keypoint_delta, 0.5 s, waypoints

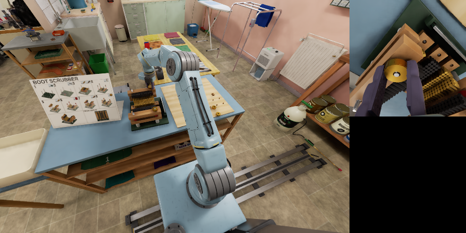R -153 519 667, 0 100 1, 93 0 -37, 27. Base. Head -19 52. Camera 665, 0 78 62, 100 0 0

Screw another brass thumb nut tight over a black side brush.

R490501493540500502463500497 B500501500
